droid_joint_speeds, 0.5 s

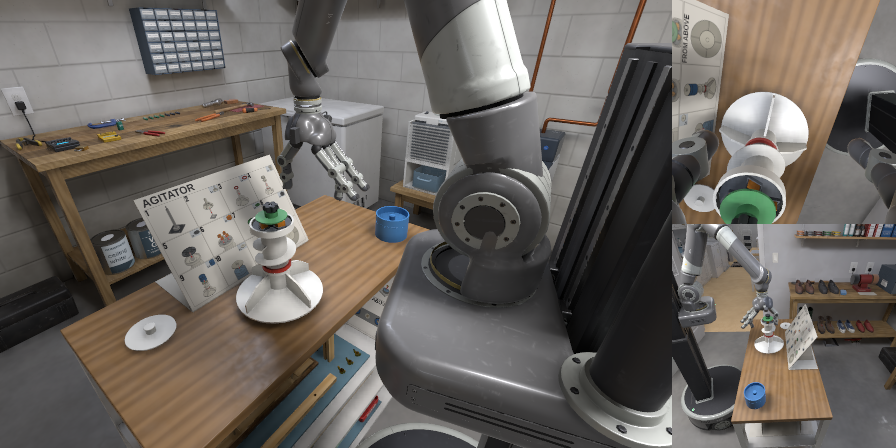R joints 9 18 -32 116 -4 59 125, 431 -275 278, -1 0 -100, -99 13 1, 120, tips 0 -73 176, 30 123 158, 0 71 178, -30 125 157. Torso joints 795. Base. Camera 104 422 605, 31 -81 -49, -94 -35 -1

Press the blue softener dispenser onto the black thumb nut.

[0.54, 0.29, 0.05, -0.17, 0.21, -0.09, -0.55, 0.20, 0.000, -0.002, -0.001, 0.000, 0.000, 0.000, 0.000, 0.000, 0.000, 0.000, 0.000, 0.000, 0.000, 0.000, 0.000, 0.000]
